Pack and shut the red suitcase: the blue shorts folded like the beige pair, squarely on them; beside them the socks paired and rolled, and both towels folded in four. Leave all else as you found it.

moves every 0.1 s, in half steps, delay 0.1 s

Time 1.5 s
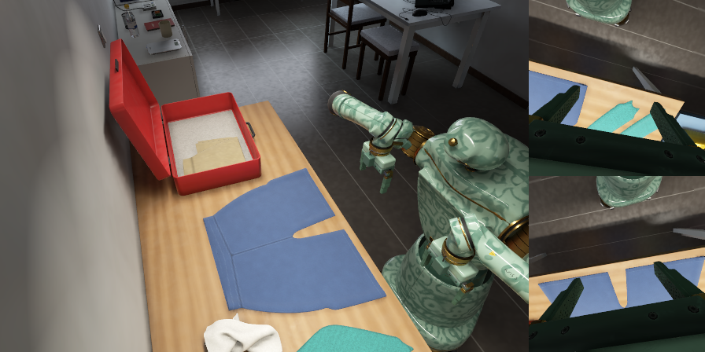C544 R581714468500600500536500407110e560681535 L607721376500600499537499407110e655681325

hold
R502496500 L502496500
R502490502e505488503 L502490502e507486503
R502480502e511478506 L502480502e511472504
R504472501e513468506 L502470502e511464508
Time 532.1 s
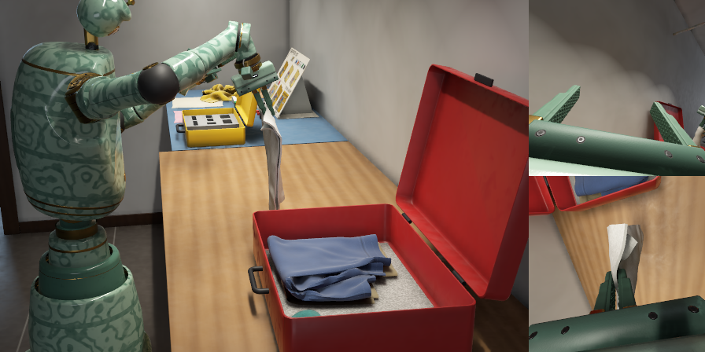C518 R502602704537593506408537485007e438571646 L469586859581453465460500408110e361647873

hold
hold
hold
hold
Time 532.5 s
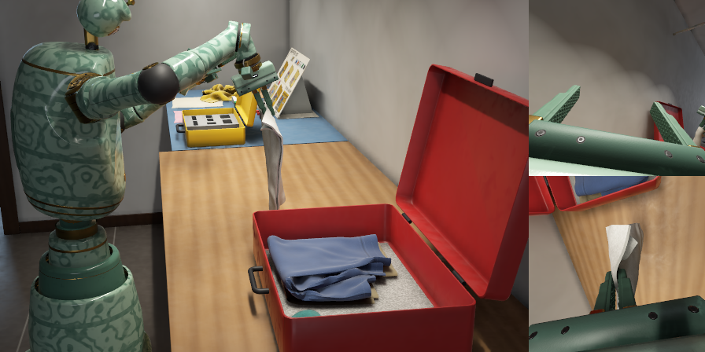C518 R502602704537593506408537485007e438571646 L469586859581453465460500408110e361646873

hold
hold
hold
hold
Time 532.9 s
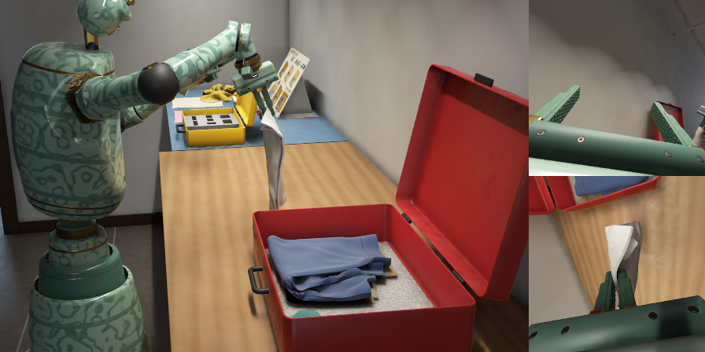C518 R502602704537593506408537485007e438571646 L469586859581453465460500408110e361646873

hold
hold
hold
hold
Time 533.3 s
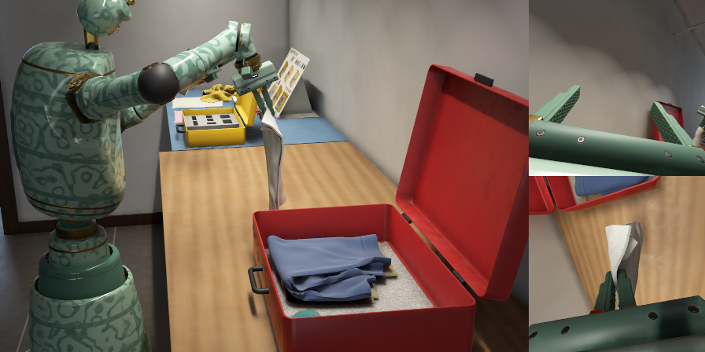C518 R502602704537593506408537485007e438571646 L469586859581453465460500408110e361646873

hold
hold
hold
hold
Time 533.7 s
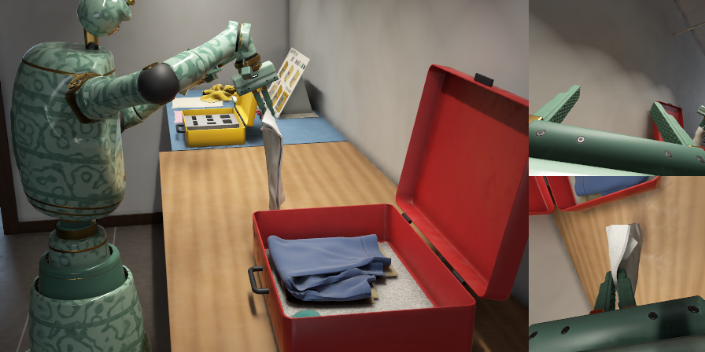C518 R502602704537593506408537485007e438571646 L469586859581453465460500408110e361646873

hold
hold
hold
hold
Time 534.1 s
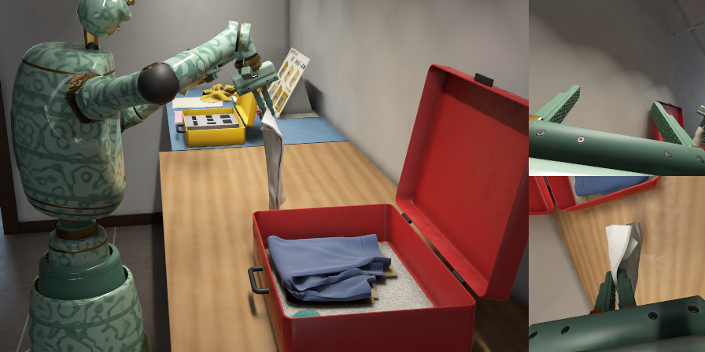C518 R502602704537593506408537485007e438571646 L469586859581453465460500408110e361646873

hold
hold
hold
R500494500 L497494499
R497480499e500494500 L497480499e499486498
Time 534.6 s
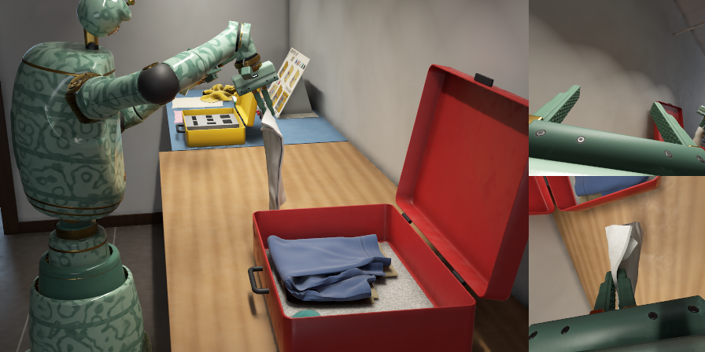C518 R502602704537593506408537485007e438571646 L469586859581453465460500408110e361646873

R497462499e499484503 L496464499e500470494
R496448499501502497500e499474504 L496450499501500497500e501456496
R496444499e500470506 L496446499e501450502
R500450500e501468508 L500450500e501452502
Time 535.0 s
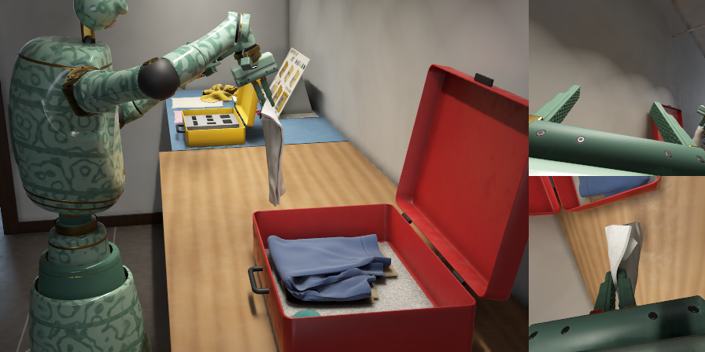C518 R502595704537593506409538486007e438567647 L469579859580452465460500408110e361640873

R503458501500500500500e501468508 L502456499e499456498
R503466501e500472506 L503466501e499462492
R502478499500500500500e499480504 L501478502499500503500e497470486
Re501494502 L500494500e499488490
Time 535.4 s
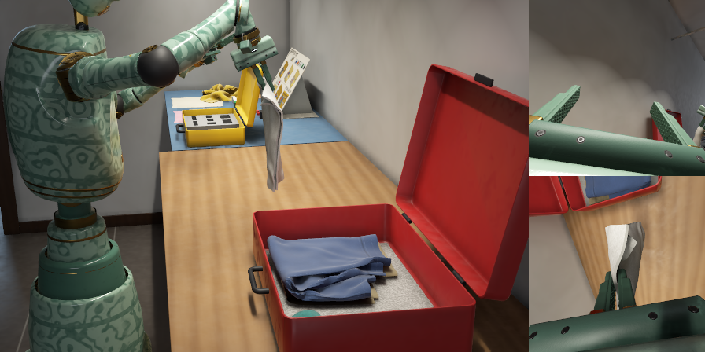C518 R502586704537593506409538486007e438561648 L469569859580452465460500408110e361631872

R500500500 L502502499e499498498
hold
hold
hold
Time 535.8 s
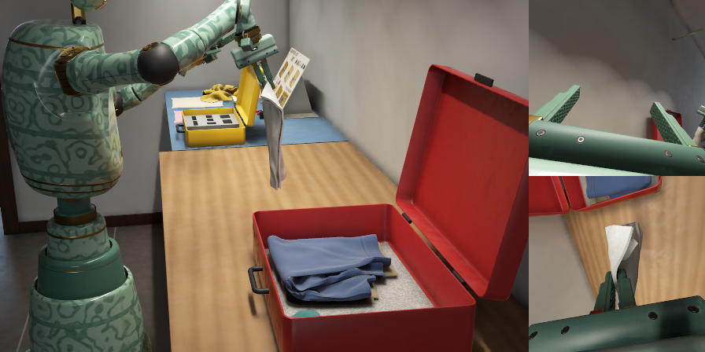C518 R502585704537593506408537485007e438560648 L469569859581453465460499408110e361629871

hold
hold
hold
hold
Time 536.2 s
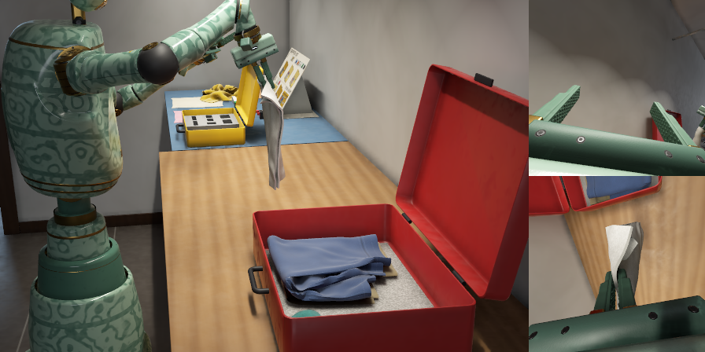C518 R502585704537593506408538485007e438560648 L469569859581453465460499408110e361629871

B501495500
B501488499
B502482499
B504475499
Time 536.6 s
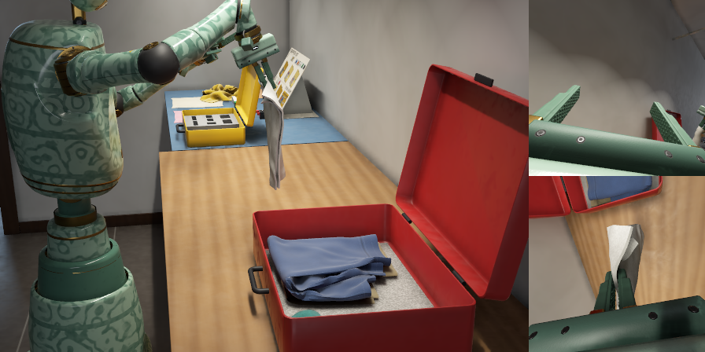C518 R503585701537593506408538485007e439560646 L470569856581453465460499408110e362629869

B505468498
B505463498
B505457498
B506451497
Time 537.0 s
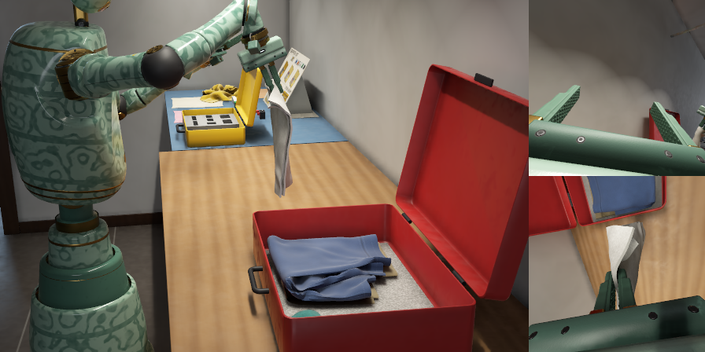C518 R508585686537593506408538486007e443560633 L476569842581453465459499409110e367629856

B507447497
B508443497
B508439496
B508436496
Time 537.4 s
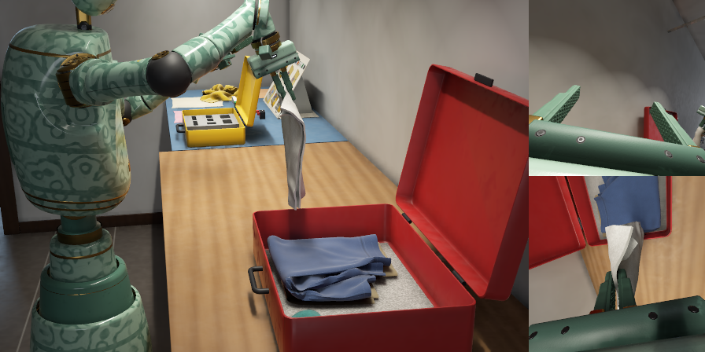C518 R515585662537593505408538487007e449560611 L484569819580452464459499409110e375629835

B509435496
B509433496
B509433496
B509433497
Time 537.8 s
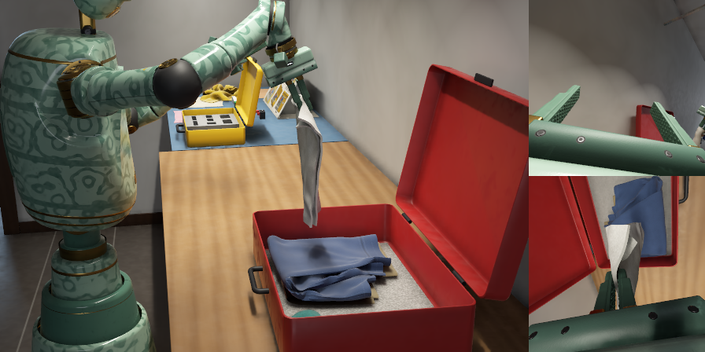C518 R523585633537593505408538488007e457560583 L495569790580453463457499410110e386629808

B509434497
B508435496
B508437496
B508441497
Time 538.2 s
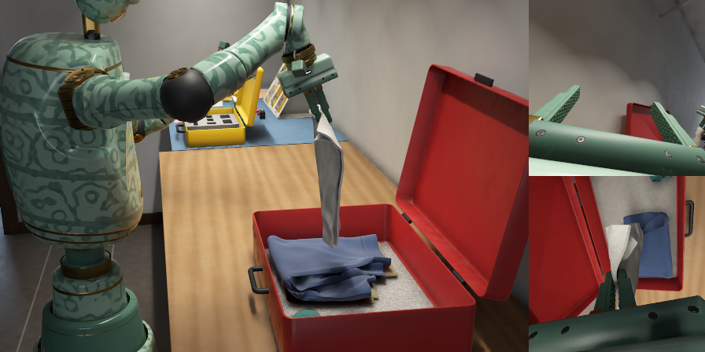C518 R531585604537593505408538489007e464560555 L504569761579453462456499410110e396629780

B507444497
B507449497
B506454497
B505459497
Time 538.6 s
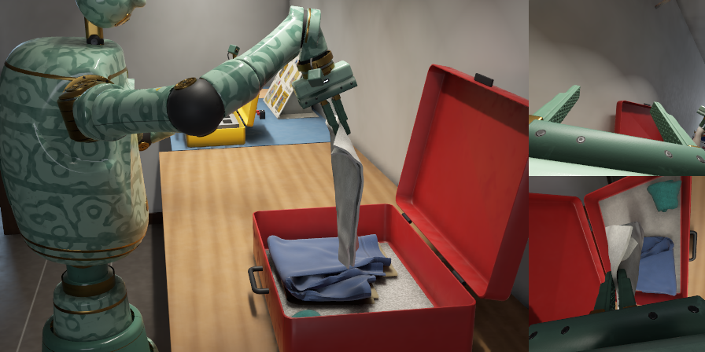C518 R537585580537593504408538490007e471560531 L512569737579453461456500410110e404629757

B505464498
B504471499
B503478499
B502485499
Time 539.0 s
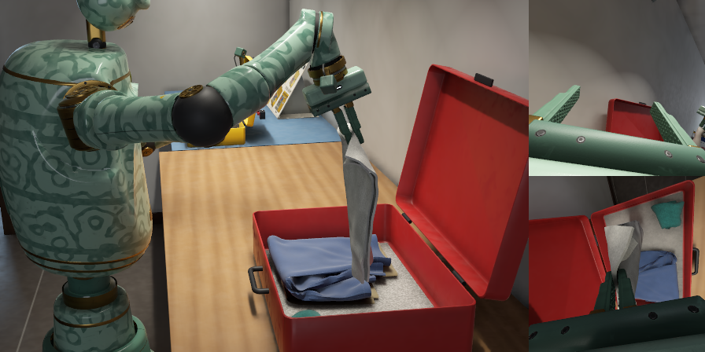C518 R541585565537593504408538490007e474560515 L517569722579453461455499411110e409629741

B501491499
hold
hold
hold
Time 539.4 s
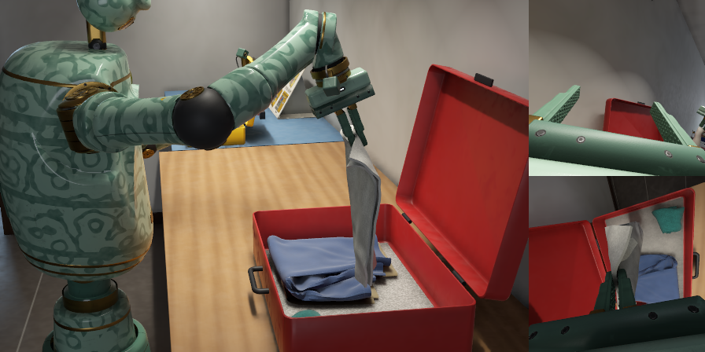C518 R542585562537593504408538490007e475560511 L518569719579453461455499411110e410629737

hold
hold
hold
hold
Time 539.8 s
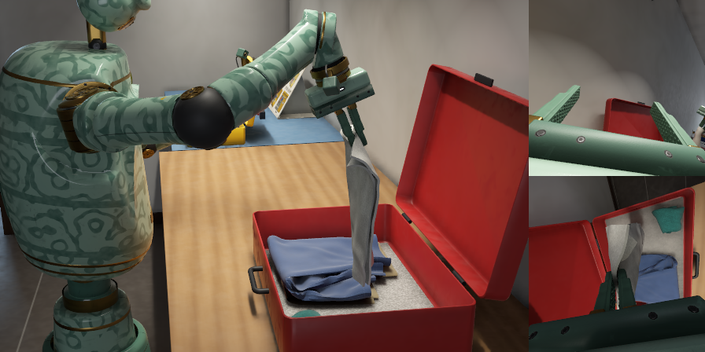C518 R542585562537593504408538490007e475560511 L518569719579453461455499411110e410629737

hold
hold
hold
hold
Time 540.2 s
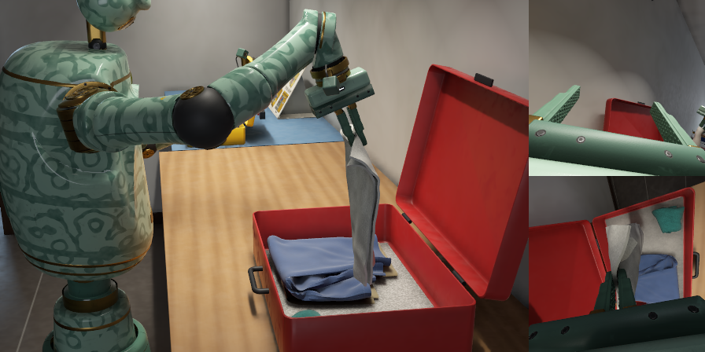C518 R542585562537593504408538490007e475560511 L518569720579453461455499411110e410629737

hold
hold
hold
hold
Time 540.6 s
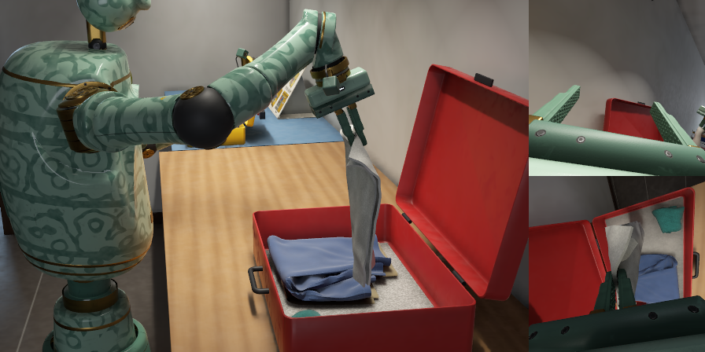C518 R542585562537593504408538490007e475560511 L518569720579453461455499411110e410629737

hold
hold
hold
hold
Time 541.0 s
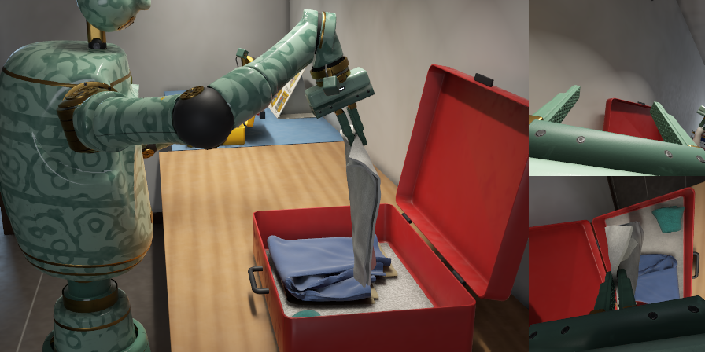C518 R542585562537593504408538490007e475560511 L518569720579453461455499411110e410629737

hold
hold
hold
hold
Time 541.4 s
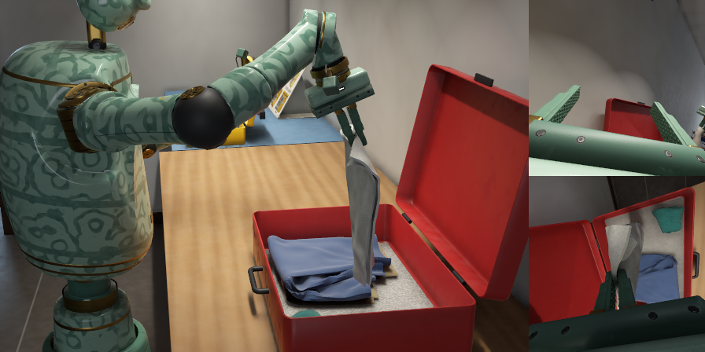C518 R542585562537593504408538490007e475560511 L518569720579453461455499411110e410629737

hold
hold
hold
hold
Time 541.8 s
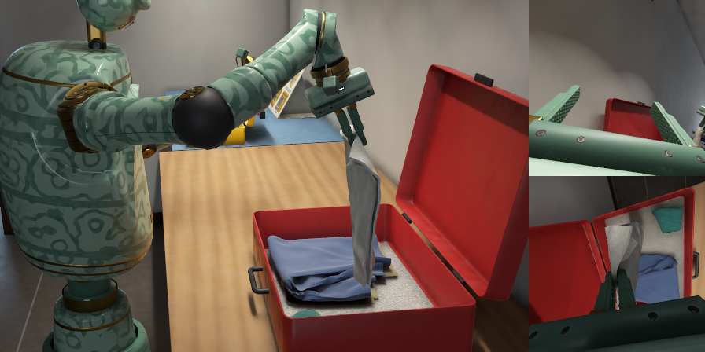C518 R542585562537593504408538490007e475560511 L518569720579453461455499411110e410629737

hold
hold
hold
hold
L501504496501502502500
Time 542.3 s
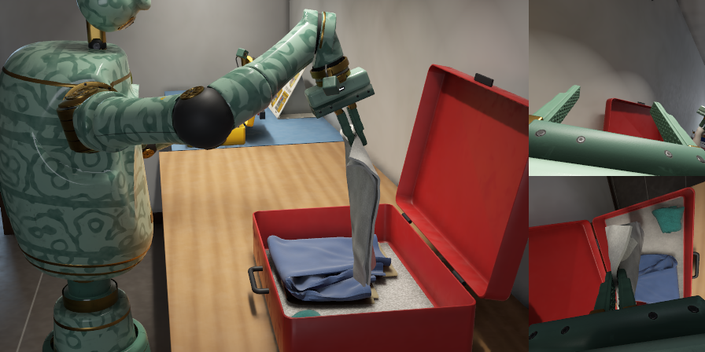C518 R542585562537593504408538490007e475560511 L518569720579453461455499411110e410629737

R500506500501500502500 L504524469506510506500
R502512499499500504500 L508546442510520511500
R504516499500502506500 L510558431511524513500
R506516498500502506500 L511560428513524513500
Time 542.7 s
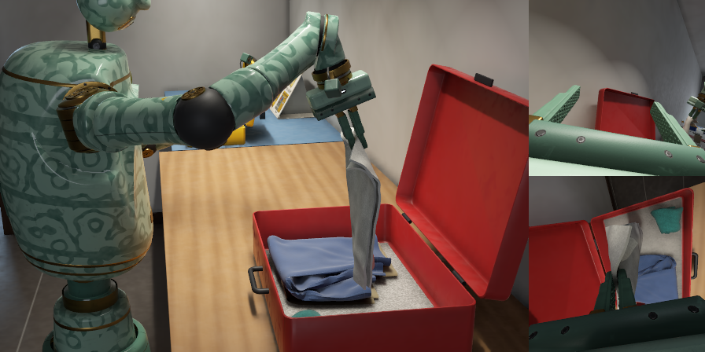C518 R542587562535593504407536490007e476560511 L519576711577459451446501416110e411629738

R504516501500500506500 L511560428513524514500
R504516501498500507500 L509558429513526514500
R504516499498500507500 L507560430513526514500
R504516499500500506500 L507560430513526514500
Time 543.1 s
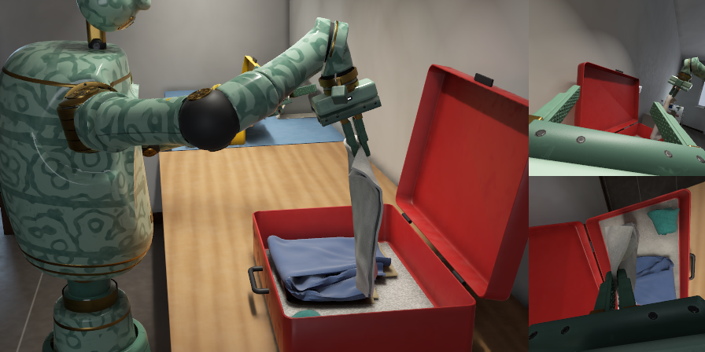C518 R544590562531595503405531490007e477561513 L522589696570472434432502427110e414628738

R502516499500500506500 L507560430513524514500
R502514499500502506500 L507558430513524514500
R502516499500502506500 L509552429515522512500
R502518499500500506500 L512546426513520508500
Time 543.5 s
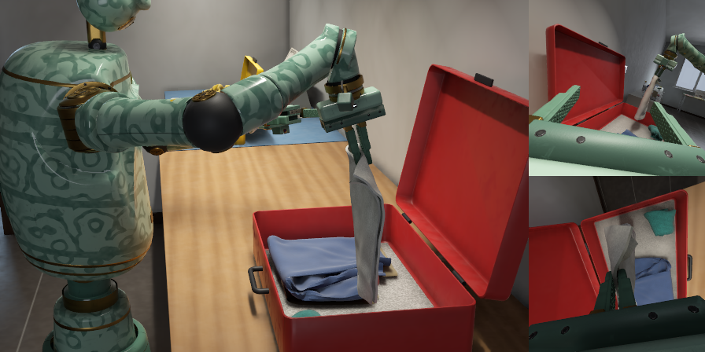C518 R544594562526596503404526490007e479562514 L524602681559485420420500441110e421627737

R500518500500500506500 L512542426513518506500
R500518500500500506500 L512540426515518506500
R500518500498500507500 L513540428515516506500
R500518500 L512540426513516508500
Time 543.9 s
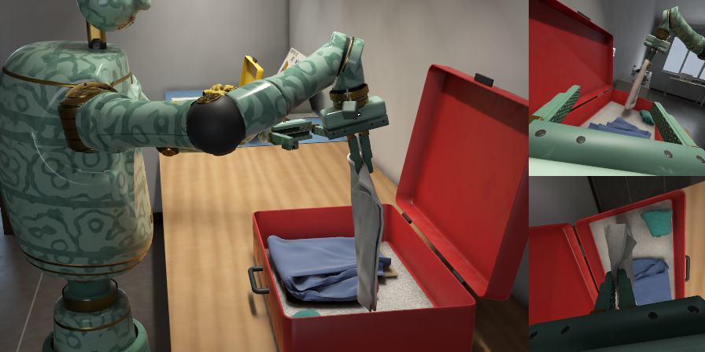C518 R545598562522598503403522490007e480564515 L527611665548496412412502452110e431626733

R500518500499500504500 L511540427513518508500
R500518500500500506500 L511540427515518506500
R500518500500500506500 L513540428515516506500
R500516500500500506500 L513540428513516506500
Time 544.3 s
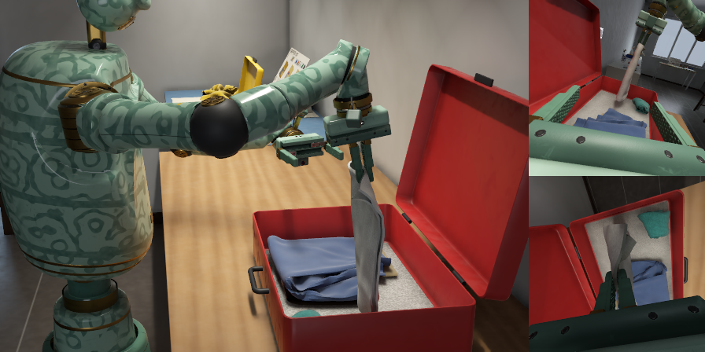C518 R545603562518598502402518490007e481565516 L530620649536507407407501464110e441625726

R500516500500500506500 L511542428513518506500
R500516500499500504500 L511538433512516504500
R500510500499500503500 L507524458510510503500
hold
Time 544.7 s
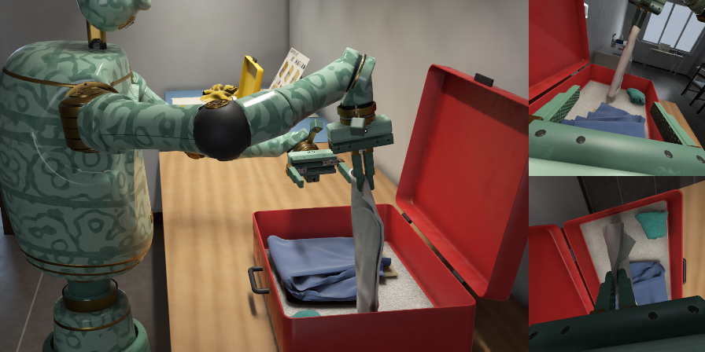C518 R546606562514599502402514489006e482566517 L533629635523516404403500476110e452623715

hold
hold
hold
R500500500
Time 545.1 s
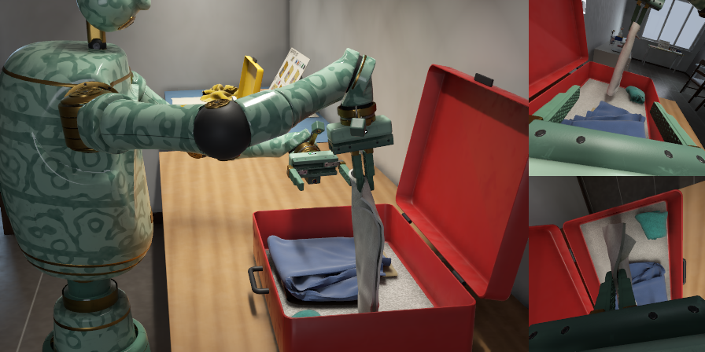C518 R546606562514599501402514489006e482566518 L533629634523518404403500477110e453623714

hold
L498498501
hold
hold
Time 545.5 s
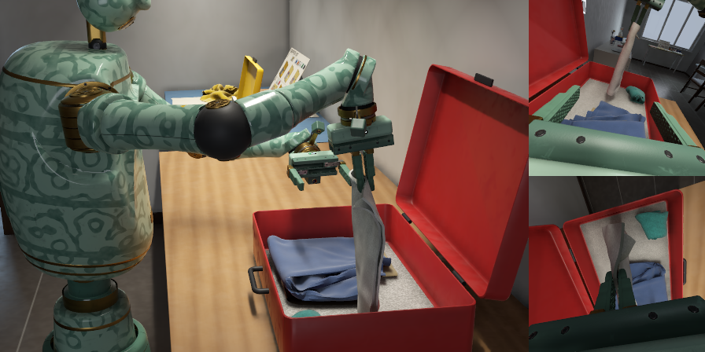C518 R546606562514599501402514489006e482566518 L533629634523518404403500477110e453623714

hold
hold
hold
hold
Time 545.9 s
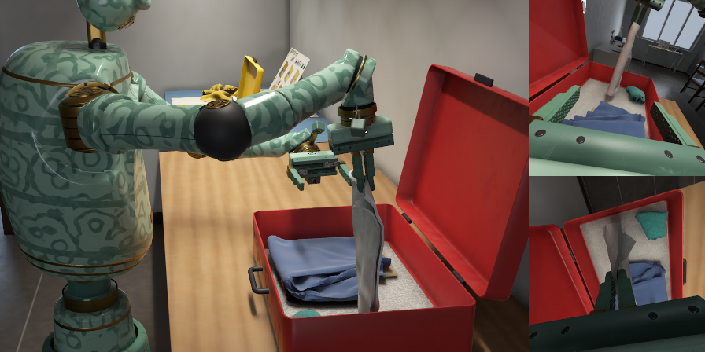C518 R546606562514599501402514489006e482566518 L533629634523518404403500477110e453623714

hold
hold
hold
hold
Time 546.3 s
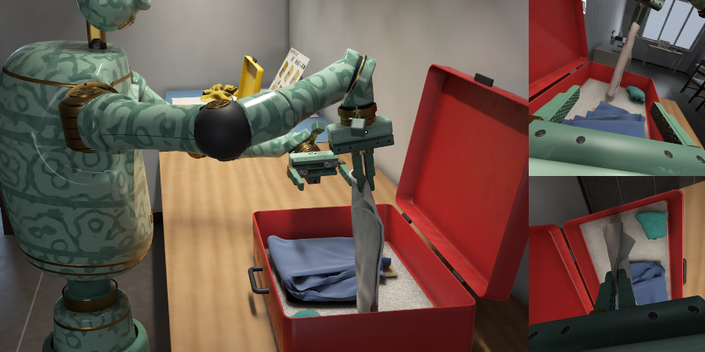C518 R546606562514599501402514489006e482566518 L533629634523518404403500477110e453623714

hold
hold
hold
hold
hold
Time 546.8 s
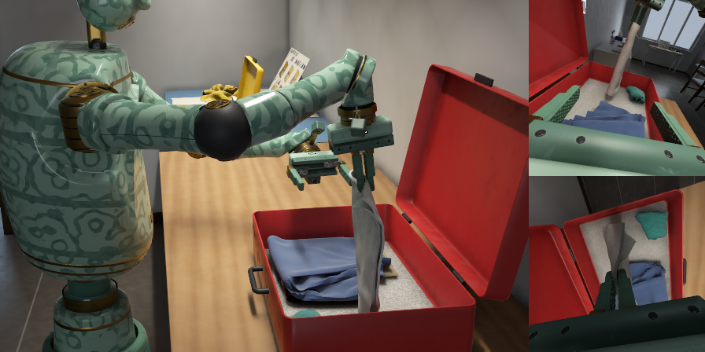C518 R546606562514599501402514489006e482566518 L533629634523518404403500477110e453623714

hold
hold
hold
hold
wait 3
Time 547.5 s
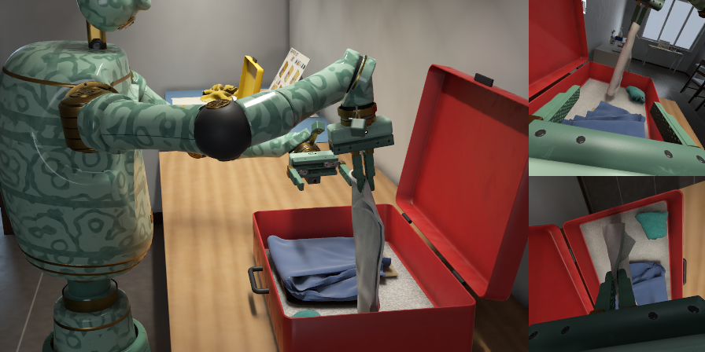C518 R546606562514599501402514489006e482566518 L533629634523518404403500477110e453623714

hold
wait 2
R491502499499500503500
R482508498499500504500
R478510499499500504500
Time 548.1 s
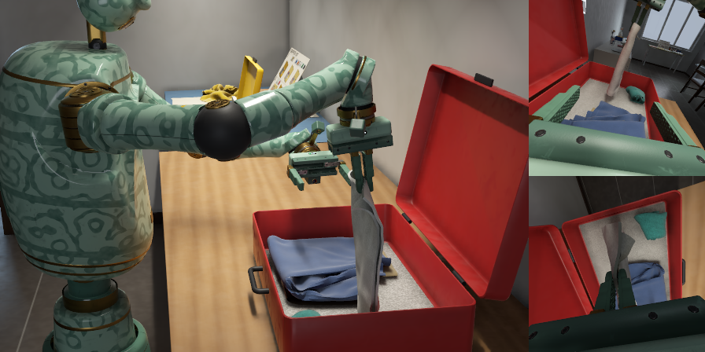C518 R545607562513599501401513489006e482566517 L533629634523518404403500477110e453623714

R478510499499500504500
R480510498499500504500
R480510498499500504500
R480510498500500506500
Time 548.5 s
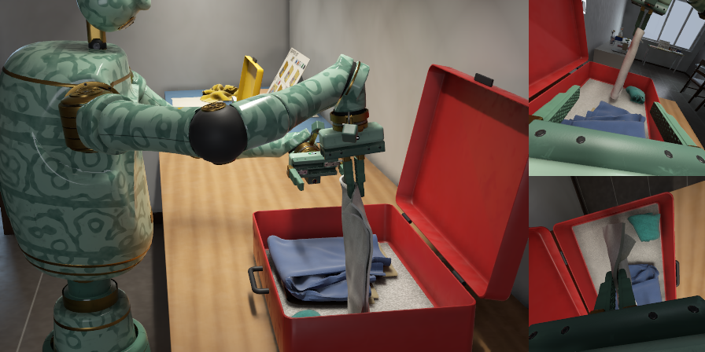C518 R541609562511599501401511489006e480567515 L533629634523518404403500477110e453623714

R482510498
R497514499500500506500
R515520501501500508500
R524522502499500509500
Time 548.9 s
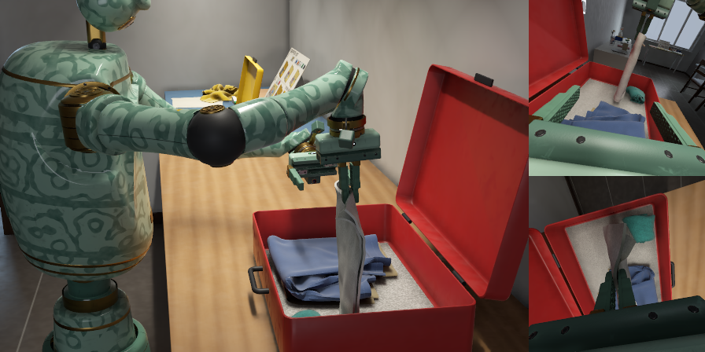C518 R539612562507600501401507489006e480568515 L533629634523518404403500477110e453623714

R524522502498500507500
R522522503498500507500
R522522503500500506500
R524522502
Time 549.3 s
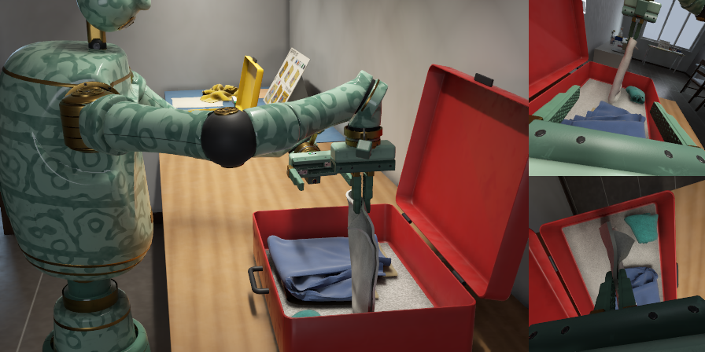C518 R545618562501600500401501489006e484570520 L533629634523518404403500477110e453623714

R526522502
R526524502
R525524504499500498500
R527524504
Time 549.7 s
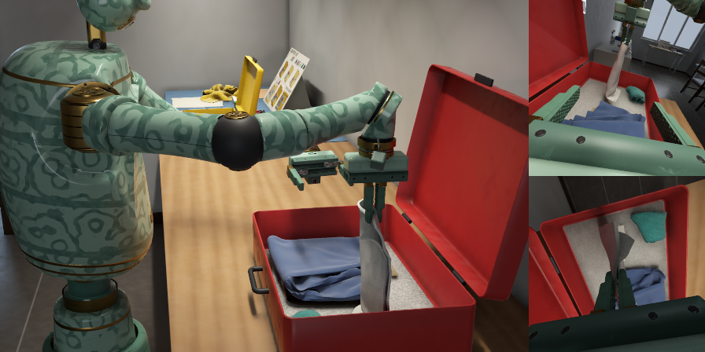C518 R550623563500600500401500489006e487573525 L533629634523518404403500477110e453623714

R527522504499500498500
R526522502501500497500
R526524502
R527524504499500496500
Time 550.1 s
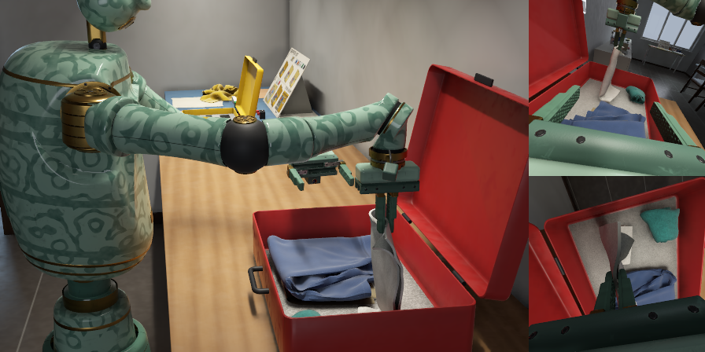C518 R556628563501600501401501489006e490576531 L533629634523518404403500477110e453623714

R527522504499500496500
R524522502500500494500
R524522502501500491500
R524522502501502491500
